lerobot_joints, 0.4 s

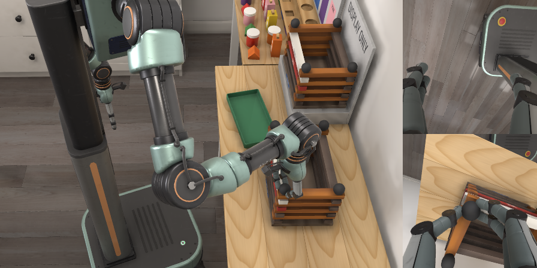R joints -16 47 110 45 -88 -79, 348 -417 980, 0 0 -100, -6 100 0, 18, tips 0 -18 145, 12 17 146, -12 18 146. L joints -41 8 68 13 -27 84, 0 300 678, 0 0 -100, 0 -100 0, 126, tips 0 75 145, 12 -74 147, -12 -74 147. Torso joints 916. Base. Camera -116 -985 2044, 23 59 -77, 93 -36 1
{"right_j1.pos": -16.1, "right_j2.pos": 47.4, "right_j3.pos": 109.9, "right_j4.pos": 45.0, "right_j5.pos": -87.9, "right_j6.pos": -79.1, "right_grip.pos": 15, "right_thumb_x.pos": 0.0, "right_thumb_y.pos": -18.2, "right_thumb_z.pos": 144.8, "right_index_x.pos": 11.5, "right_index_y.pos": 17.1, "right_index_z.pos": 146.0, "right_middle_x.pos": -11.5, "right_middle_y.pos": 17.7, "right_middle_z.pos": 146.2, "left_j1.pos": -41.0, "left_j2.pos": 7.7, "left_j3.pos": 67.7, "left_j4.pos": 12.7, "left_j5.pos": -27.1, "left_j6.pos": 83.7, "left_grip.pos": 100, "left_thumb_x.pos": 0.0, "left_thumb_y.pos": 75.1, "left_thumb_z.pos": 145.4, "left_index_x.pos": 11.5, "left_index_y.pos": -74.1, "left_index_z.pos": 146.5, "left_middle_x.pos": -11.5, "left_middle_y.pos": -74.1, "left_middle_z.pos": 146.5, "t1.pos": 915.8, "forward.pos": 0.0, "left.pos": 0.0, "turn_left.pos": 0.0}

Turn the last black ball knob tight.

{"right_j1.pos": -16.4, "right_j2.pos": 47.8, "right_j3.pos": 110.0, "right_j4.pos": 45.4, "right_j5.pos": -87.4, "right_j6.pos": -24.6, "right_grip.pos": 3, "right_thumb_x.pos": 0.0, "right_thumb_y.pos": 4.3, "right_thumb_z.pos": 134.3, "right_index_x.pos": 11.5, "right_index_y.pos": 1.2, "right_index_z.pos": 139.6, "right_middle_x.pos": -11.5, "right_middle_y.pos": 0.4, "right_middle_z.pos": 139.7, "left_j1.pos": -41.0, "left_j2.pos": 7.7, "left_j3.pos": 67.7, "left_j4.pos": 12.7, "left_j5.pos": -27.1, "left_j6.pos": 83.7, "left_grip.pos": 100, "left_thumb_x.pos": 0.0, "left_thumb_y.pos": 75.2, "left_thumb_z.pos": 145.4, "left_index_x.pos": 11.5, "left_index_y.pos": -74.1, "left_index_z.pos": 146.5, "left_middle_x.pos": -11.5, "left_middle_y.pos": -74.1, "left_middle_z.pos": 146.5, "t1.pos": 915.8, "forward.pos": -0.1, "left.pos": 0.1, "turn_left.pos": 0.0}
